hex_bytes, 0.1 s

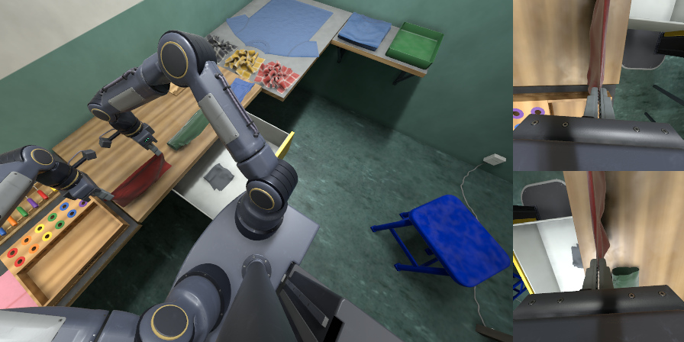R -391 600 349, 14 99 -10, -80 17 58, 2. L -521 598 169, 14 98 -10, 80 -17 -58, 2. Base. Head -55 66. Camera 1534, 0 91 41, 100 0 0

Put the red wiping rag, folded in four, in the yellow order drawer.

80587F85B8207FE805FFF8037888557DE8077FEFFF800800800800800
